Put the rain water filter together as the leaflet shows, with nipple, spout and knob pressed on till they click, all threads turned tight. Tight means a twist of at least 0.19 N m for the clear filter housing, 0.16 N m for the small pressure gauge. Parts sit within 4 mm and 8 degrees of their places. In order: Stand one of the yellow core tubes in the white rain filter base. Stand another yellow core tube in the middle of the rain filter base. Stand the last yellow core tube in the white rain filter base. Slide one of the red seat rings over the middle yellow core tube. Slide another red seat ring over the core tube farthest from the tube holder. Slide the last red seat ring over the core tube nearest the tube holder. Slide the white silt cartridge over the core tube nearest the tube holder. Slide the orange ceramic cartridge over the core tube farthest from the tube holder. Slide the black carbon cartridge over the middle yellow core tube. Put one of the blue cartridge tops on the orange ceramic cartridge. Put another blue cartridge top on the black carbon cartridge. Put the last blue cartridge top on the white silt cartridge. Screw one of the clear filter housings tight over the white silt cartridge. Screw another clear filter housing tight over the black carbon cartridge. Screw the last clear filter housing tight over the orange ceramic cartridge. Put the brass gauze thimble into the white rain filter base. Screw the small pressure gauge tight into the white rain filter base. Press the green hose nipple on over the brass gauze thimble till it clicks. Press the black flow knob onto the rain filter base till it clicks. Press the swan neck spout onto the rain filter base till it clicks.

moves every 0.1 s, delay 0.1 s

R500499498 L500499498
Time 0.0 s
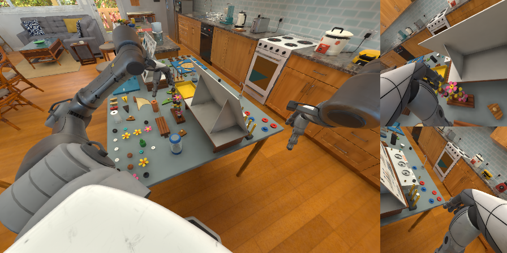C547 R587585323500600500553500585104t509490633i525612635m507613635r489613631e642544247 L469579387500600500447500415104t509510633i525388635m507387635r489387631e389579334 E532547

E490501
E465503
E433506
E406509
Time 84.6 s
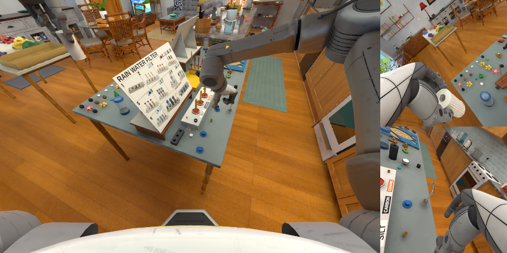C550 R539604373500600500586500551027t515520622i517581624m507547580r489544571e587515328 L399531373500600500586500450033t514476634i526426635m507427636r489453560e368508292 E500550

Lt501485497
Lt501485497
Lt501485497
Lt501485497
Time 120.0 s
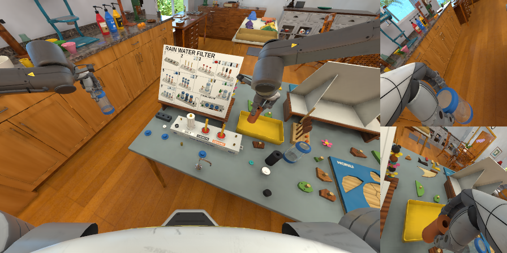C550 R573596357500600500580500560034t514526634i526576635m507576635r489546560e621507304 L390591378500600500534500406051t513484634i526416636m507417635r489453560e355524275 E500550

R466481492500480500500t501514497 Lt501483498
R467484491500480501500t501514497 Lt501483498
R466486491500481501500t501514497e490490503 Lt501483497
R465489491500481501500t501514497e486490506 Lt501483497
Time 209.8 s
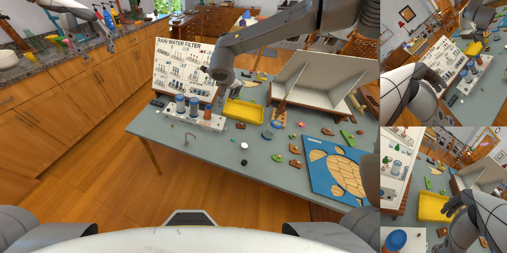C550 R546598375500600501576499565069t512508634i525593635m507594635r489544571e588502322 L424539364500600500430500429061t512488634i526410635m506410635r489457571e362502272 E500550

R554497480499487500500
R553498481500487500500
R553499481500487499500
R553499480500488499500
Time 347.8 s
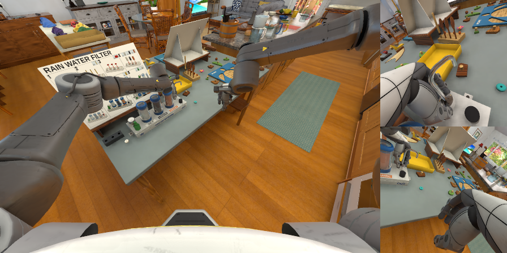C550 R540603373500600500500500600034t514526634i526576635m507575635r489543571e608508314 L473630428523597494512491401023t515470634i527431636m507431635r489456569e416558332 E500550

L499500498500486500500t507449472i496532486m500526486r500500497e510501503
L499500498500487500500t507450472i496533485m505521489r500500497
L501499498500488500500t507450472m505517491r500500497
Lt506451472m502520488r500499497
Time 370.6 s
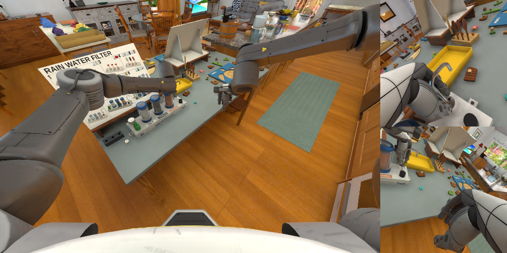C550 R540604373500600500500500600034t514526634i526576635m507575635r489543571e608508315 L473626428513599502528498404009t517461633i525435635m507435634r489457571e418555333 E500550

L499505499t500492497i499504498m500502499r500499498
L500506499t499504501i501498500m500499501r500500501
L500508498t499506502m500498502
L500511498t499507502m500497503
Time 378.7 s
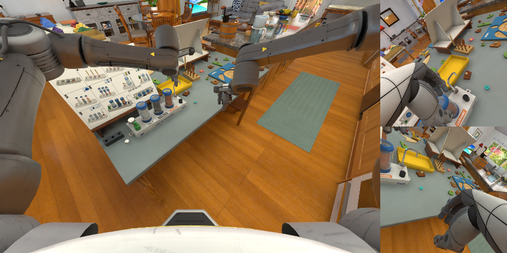C550 R540604373500600500500500600034t514526634i526576635m507575635r489543571e608508315 L481587398507600501528499404039t514477634i526422636m507421636r489457571e406526328 E500550

L507504455499500504500
L506505463499500503500
L504504478499501502500
hold
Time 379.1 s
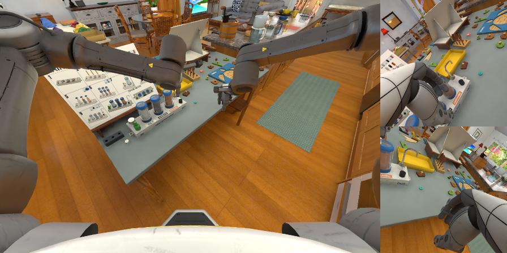C550 R540604373500600500500500600034t514526634i526576635m507575635r489543571e608508315 L484588380501600501528501404039t514477634i526422636m507421636r489457571e406523327 E500550

hold
hold
hold
hold
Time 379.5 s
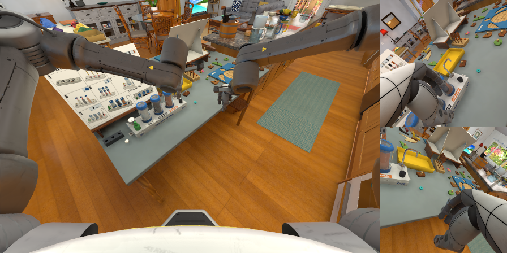C550 R540604373500600500500500600034t514526634i526576635m507575635r489543571e608508315 L485589378500600500527500404039t514477634i526422636m507421636r489457571e406523327 E500550

hold
hold
L500500499
hold
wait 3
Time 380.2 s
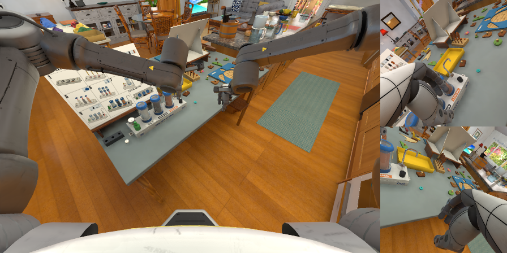C550 R540604373500600500500500600034t514526634i526576635m507575635r489543571e608508315 L485589378500600500527500404039t514477634i526422636m507421636r489457571e406523327 E500550

hold
hold
hold
hold
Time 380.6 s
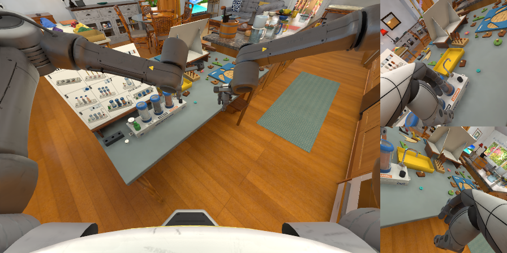C550 R540604373500600500500500600034t514526634i526576635m507575635r489543571e608508315 L485589378500600500527500404039t514477634i526422636m507421636r489457571e406523327 E500550

hold
hold
hold
hold
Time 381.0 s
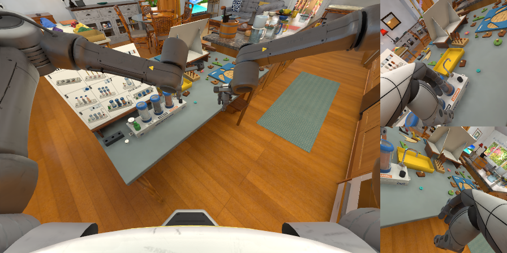C550 R540604373500600500500500600034t514526634i526576635m507575635r489543571e608508315 L485589378500600500527500404039t514477634i526422636m507421636r489457571e406523327 E500550

done
